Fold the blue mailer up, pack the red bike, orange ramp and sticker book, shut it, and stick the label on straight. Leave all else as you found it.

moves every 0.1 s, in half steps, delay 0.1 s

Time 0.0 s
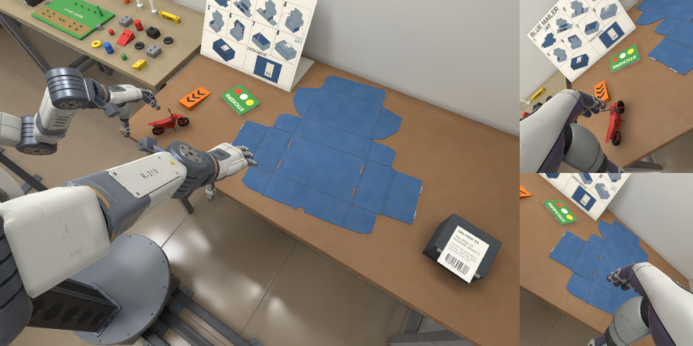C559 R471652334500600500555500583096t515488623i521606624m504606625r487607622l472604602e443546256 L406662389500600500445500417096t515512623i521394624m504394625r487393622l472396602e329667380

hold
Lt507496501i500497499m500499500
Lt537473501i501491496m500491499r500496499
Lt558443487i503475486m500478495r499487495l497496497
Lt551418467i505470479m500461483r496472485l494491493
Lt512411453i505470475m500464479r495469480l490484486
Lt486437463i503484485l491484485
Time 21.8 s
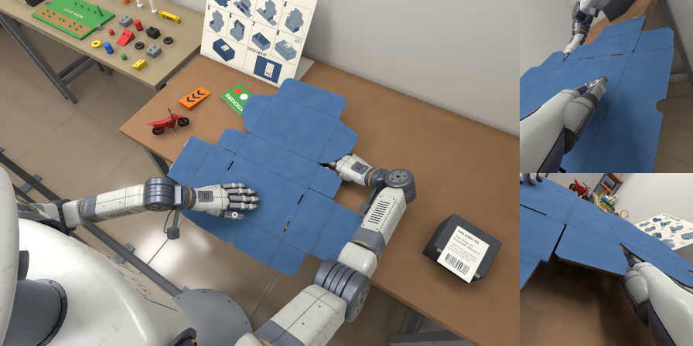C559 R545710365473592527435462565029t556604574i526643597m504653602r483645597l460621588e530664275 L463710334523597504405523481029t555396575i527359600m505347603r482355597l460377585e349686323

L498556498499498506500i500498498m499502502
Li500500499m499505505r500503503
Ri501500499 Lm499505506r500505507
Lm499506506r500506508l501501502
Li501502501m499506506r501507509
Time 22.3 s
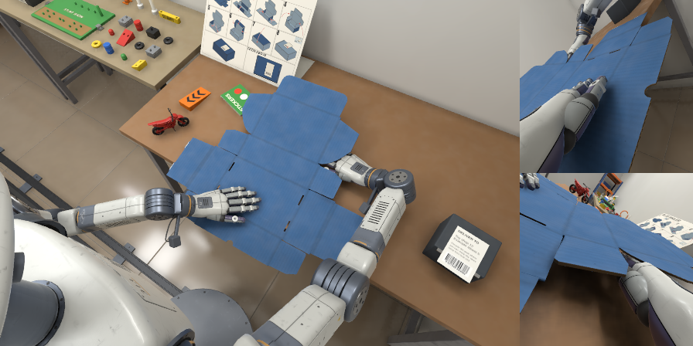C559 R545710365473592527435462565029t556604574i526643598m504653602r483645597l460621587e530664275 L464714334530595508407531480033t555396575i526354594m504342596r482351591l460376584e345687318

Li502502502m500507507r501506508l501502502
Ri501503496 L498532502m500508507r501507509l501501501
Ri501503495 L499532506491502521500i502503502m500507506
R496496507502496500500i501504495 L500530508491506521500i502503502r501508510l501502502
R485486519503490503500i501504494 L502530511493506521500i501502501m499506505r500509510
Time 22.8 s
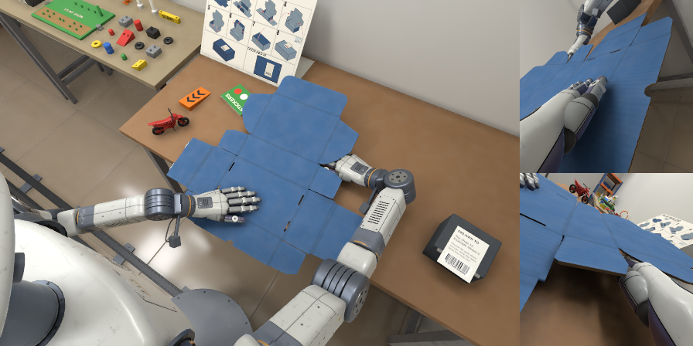C559 R545710365473592527435462565028t556604575i527641601m504653602r483645597l460621587e530664275 L464714334531595508407532480033t555396575i527355595m505342595r482351592l460376584e345686318

R473474529505482505500i501504494 L501532513493506521500i501502500m499507507r500509511
R467462527505478505500i500503494 L501532513493506521500i501501499m499507508r500510511l499502502
R464456512501476504500i500503493 L502534511491506521500i501500498m499507509r500511512l499503503
R469452491496478501500i500504493 Li500503501m499508510r500512513
R471456473490480500500t502500498i500503494 Li500501501m499509511r500513514
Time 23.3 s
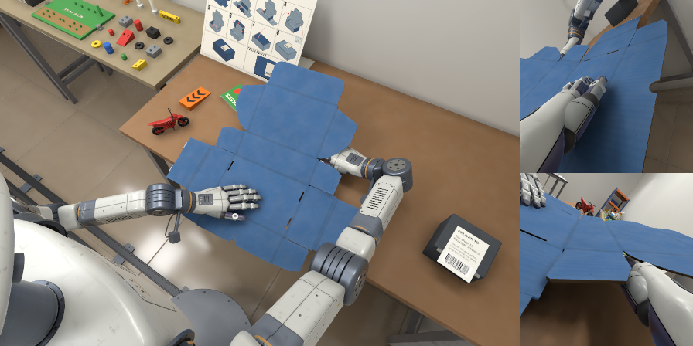C559 R539703368466590526428457554030t554604576i527644597m504653602r483645597l460621587e529658282 L464714336531595508407532485033t555396575i528355593m504343595r483351592l461377584e345685322

R472462461484484500500t504500497i500499502 Li499500501m499509511r500513514l498503504
R473470455479488501500t506500496i500498504 Li499501503m499509512r500514514l498503504
R474480451475492501500t506500497 Li499502504m499509512r500514514
R473490449473494500500t505499498i500499502 Li499503505m499509511l499501501
R473500447469496499500t506498499 Lr501514513l499501501
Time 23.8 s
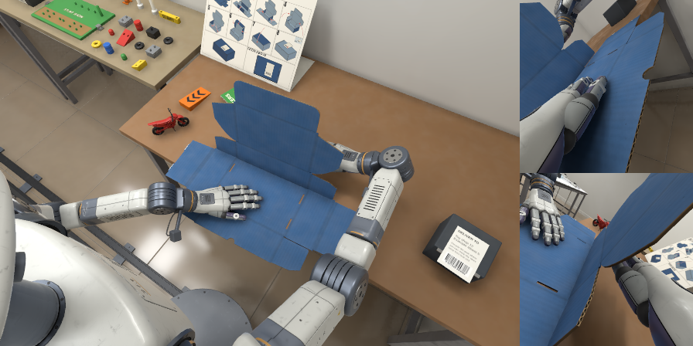C559 R532694359464593510421464551029t553605574i527644596m504653602r483645597l460622587e530663276 L465714337531595507406531485032t555396575i527354593m504344598r482354596l460379587e346685323

R473506447468498497500 Lm500510512r501514514
R473506449468498497500t507498500 Li499504505
R473506449471500493500t506498500e508520463 Lm500512513r501513513
R473510447476502488500l500502497e518516449 Li499504505m500510511r501514513l500501500
R473514449483504486500t504498501e517520442 L496532501493500521500r501514513l501500500
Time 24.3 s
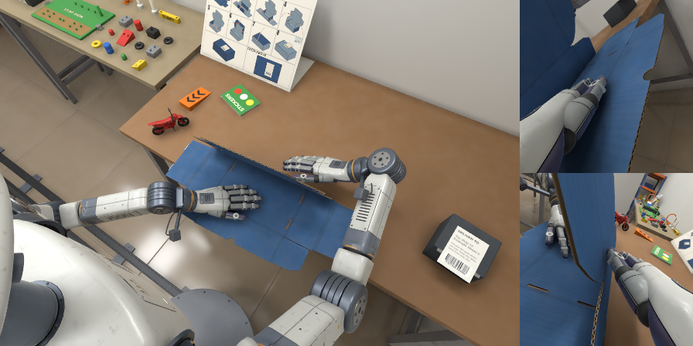C559 R525694345467593485420481557029t556605573i527644597m504653602r483645597l460622587e530669269 L465714337531595507406532485032t555396575i527355595m504345600r482355597l459379588e346685323

R473522455492506488500 L496532501m501510511l501498498
R478528462500506492500 Ll501497497
R482532469503506495500t502498501 Lr502513513l500498498
R485536476505504497500
R486542480505500495500t501498502i503497503m500499501
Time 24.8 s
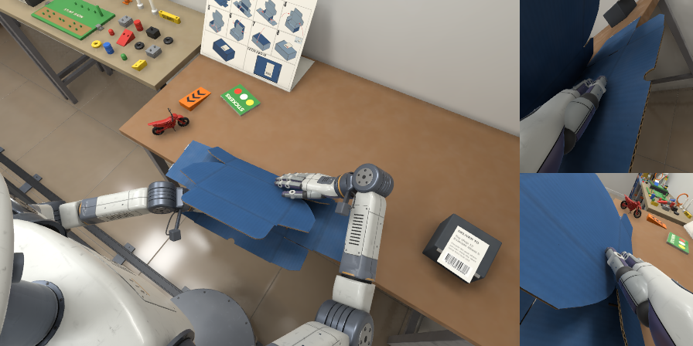C559 R519698334474595481422491562031t557604573i525646594m504653602r483645597l461622587e531675256 L465714337531595507406532485031t555396575i527356596m504345601r482356598l460377585e346685323

R489542487i503495505m501499502 Lm501510510
Rt500499503i504494507m501499502 Lr501512511
Rt499499503i505495506m502498503 Lm501510510
Rt501498504i505494508m502496505 Lm501512511
Ri506493509m502495506 Lm501513512r502512511
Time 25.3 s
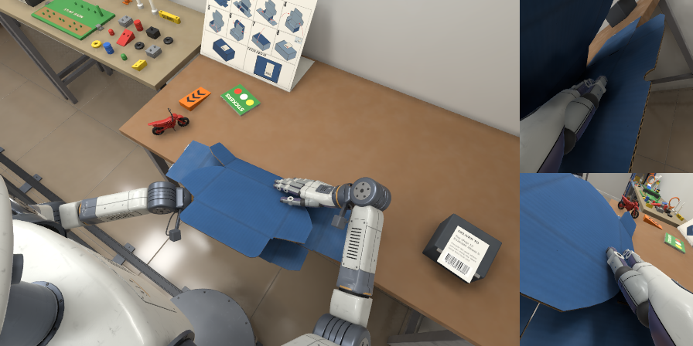C559 R518702332472595487425487564033t556605572i523649589m503657597r483645597l461622587e530678251 L465714337531595507406532485031t555396575i527356596m504345600r482355598l460377585e346685323

Rt501497504i506493510m502495507
Rt502497504i507492510m503494507 Li499504503m501513512
Rt501497504i507491511 Lm501514513
Rt500497504i508490511m503495506 Li498505504
R497522495t500497504i508489512m503494507 Li498504504
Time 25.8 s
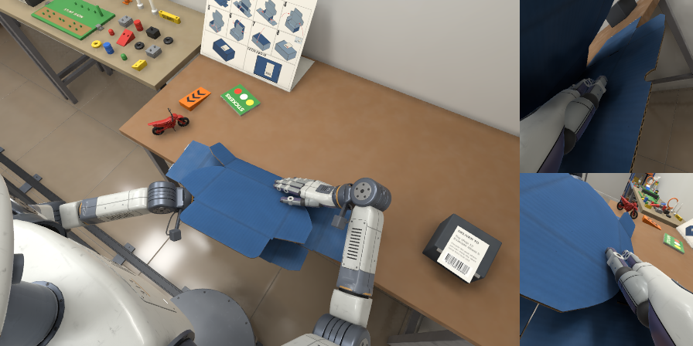C559 R518702332471595487425486565033t557604574i524648591m504656599r483645597l461622587e530678250 L465714337531595507406532485030t555396575i527357596m504346601r482356598l460377585e346685323

R504510501492484490500t499498504i508489513m502493508 Li498503503r501511510
R512494509490476491500i509489512
R524482520491474496500i509487513m502493507 Li498502503r501510510
R533476528494476499500m502494506e523450561 Lm500514514
R539476536498484500500t499500501i506489511e527444553
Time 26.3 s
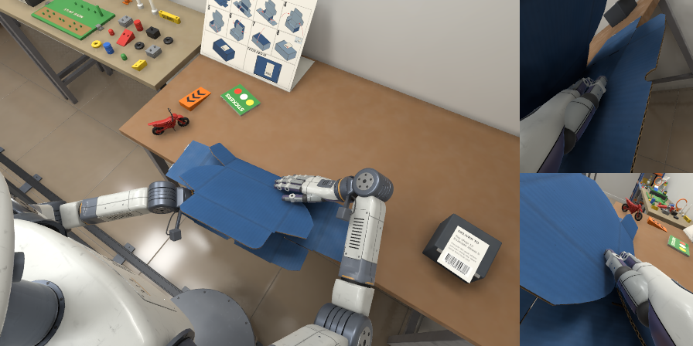C559 R519699334473594482420488559030t556602577i528644597m505651604r483645597l461622587e531675257 L465714337531595507406532485030t555396575i527356596m505346601r483356598l460377585e346685323

R544478543502490500500t499502498i504491508m499502498e523444550 Li498505506m500514514
R546484543506498501500t499502497i500493506m499505495
R542488542512502501500i498499501 Lm501514514r501510510
R539494537517506498500i497501499m499503497
R537498535520508494500i497505496 Lm501514514
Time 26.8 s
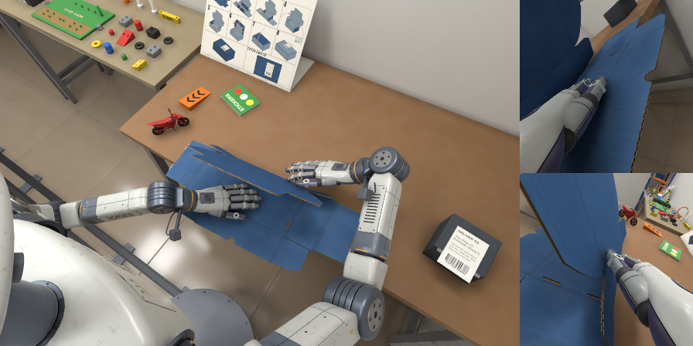C559 R529694343472595483417485554024t555604575i533633607m505652603r483645597l461622587e536664267 L465714337531595507406532485030t555396575i527356596m504346601r482356598l460377585e346685323

R544500533522510493500i495508493
R550502532522512493500t500501500i496508492 Li498505506r501509509
R562504524522514493500i497506494 Lm501515514
R570504516522516493500t501500500
R584502501520520492500 Li498504505
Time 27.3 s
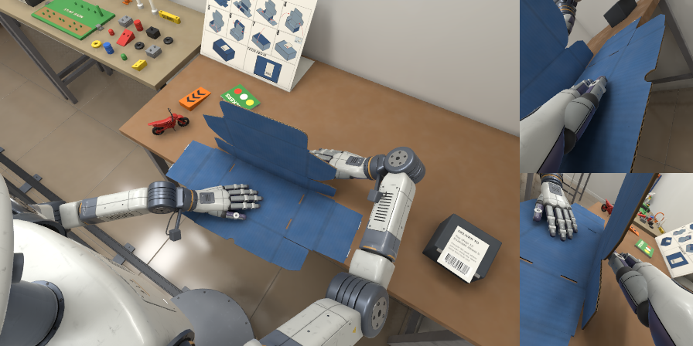C559 R540693351476597502421479558029t555604575i527642598m504653602r483645597l461622587e537662268 L465714337531595507406532485030t555396575i527356597m504346601r482356598l460377585e346685323

R592498484514522491500 Li499504504m501515514r501509508
R597496461508522494500t501500500 Lr501508508
R597492444501522496500t501500500
R592492431498520498500t501500500 Lm501515514r501507507
R583494423497518497500l499501499
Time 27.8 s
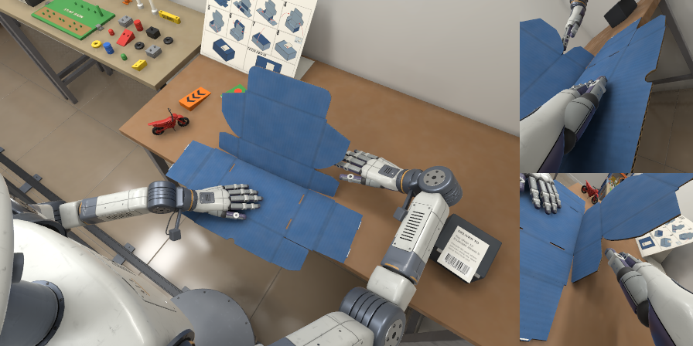C559 R561692345484597516431477569030t556604574i527644597m504653602r483645597l461622586e543661259 L465714337531595506406532485029t555396575i527357598m504347602r482356599l460377585e346685323

R560502407498512498500t501500500
R530508396498508500500l500501498
R506514403l500502497 Li499503502r501506506
R499514422l500502498 Li499503502
R498510456t498501500l500502498 Li499502501
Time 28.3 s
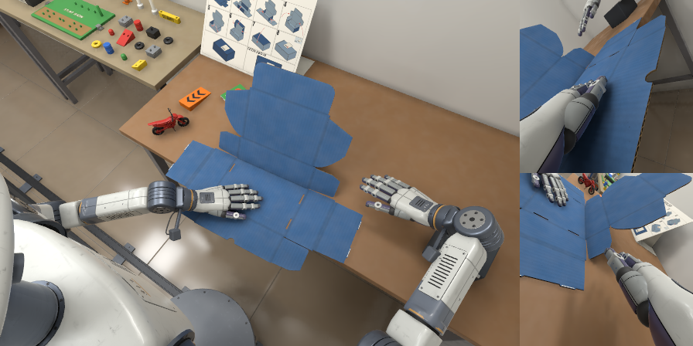C559 R573691323487598516438479575030t557603574i527644597m504653602r483645597l460622586e546664239 L465714337531595506406532485029t555396575i527357598m504347602r482356599l460377585e346685323

Li499501500
R502504500l500501499 Li499500499r501505505
Rt501500500 Li499500498
Li499499497
Rt499500500 Li499498496
Rt497501500 Li499498495
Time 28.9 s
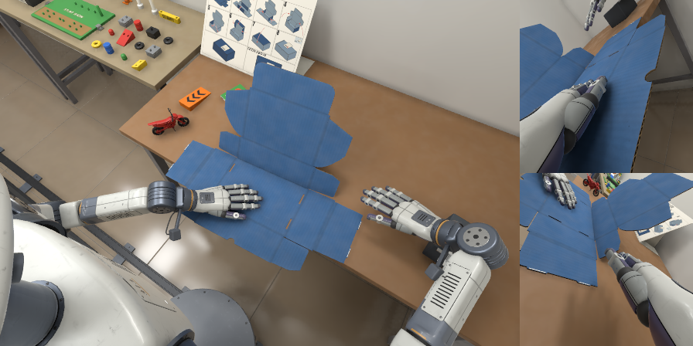C559 R572692316487598516438479575030t557603574i527644597m504653602r483645597l460625583e546665233 L465714337531595506406532485030t555396575i527356597m505346601r483356598l460377585e346685323

R505506505 L496534501i499498495
R505508507t496501500 Li500498495m500516516
Rt501500500 Li500497493r500506506
Lm500517517
Lm500517517
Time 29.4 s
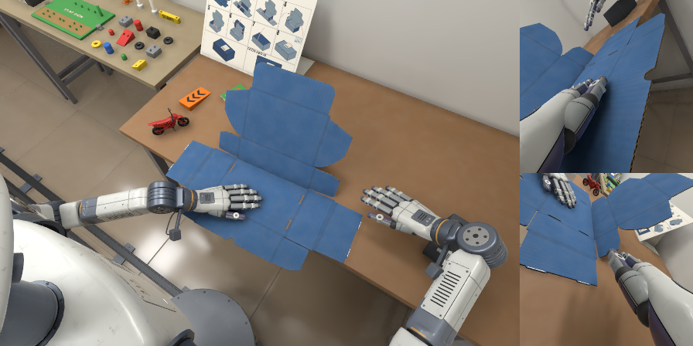C559 R572693317487598516438479575029t553605574i527644597m504653602r483645597l460625583e546665233 L465714337531595507406531485032t555396575i526353593m505345600r483354596l460377585e346685323

Li501501503m500516516r500507508
R500504500 Li500504507m500517517
R483510492498502498500 Li500505508
R463520483497506497500e489516450
R441528472493510496500 Lm499518517r500508508
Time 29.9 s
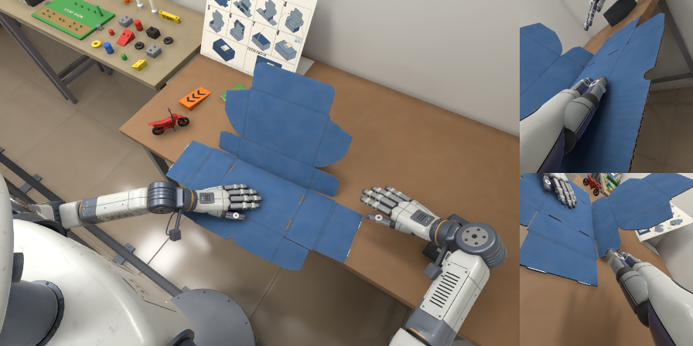C559 R571693317487598516438479576030t556604574i527644597m504653602r483645597l460625583e546665232 L465714337531595507406531485032t555396575i527355594m505344600r483354596l460377585e346685323

R426534465491514496500 Li500503503r499508508
R416536463491514494500 Li500503504
R416538463493514494500 Lm499519517r500507508
R429542470495512497500 Lm500519517r500507508
R448546478494508499500 Lm500520517
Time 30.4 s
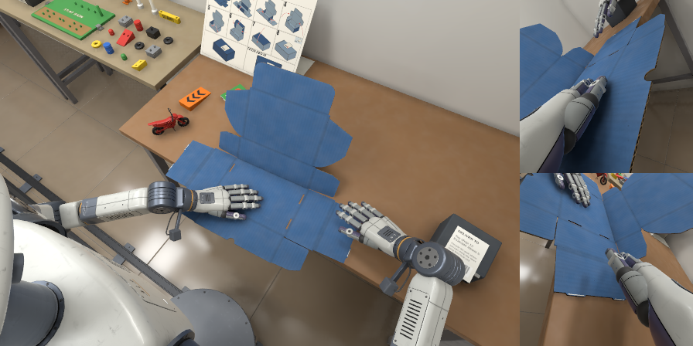C559 R554700308494599511445487583030t556604574i527644597m504653602r483645597l460625583e539671213 L465714337531595507406532485031t555396575i527355596m504345601r482355597l460377585e346685323

R466550486496506499500 Li500503503m500520517r500507507
R479550493496504499500 Lr500507507
R484548496498504500500 Lm500520517
R488548497496504499500i500501499m501498502 Lm500520518
R488544497r500499501 Li501503503m500521518r500506506
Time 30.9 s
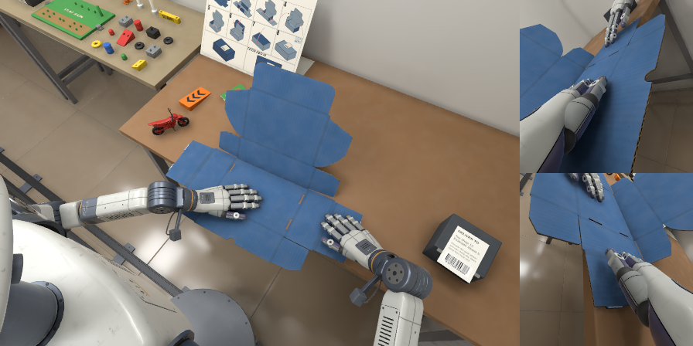C559 R545709304495599510450489586032t556604574i526645596m503657598r482646596l460625583e533674206 L465714337531595507406532485030t555396575i526356596m504347601r482356598l460377585e346685323

R492536498i501499502m502496505
R496530491486500497500i502497504m503492510r501495506 L502536500493506521500m500520518
R499526479484504496500i502496505m504491512r502496505 L508536500493510521500
R499524469484506496500m504490513r502495506 L513536499493512521500i501503504m501520518
R502524464484506496500i503495506m504489514r502494507 L517536496493512523500r502505505
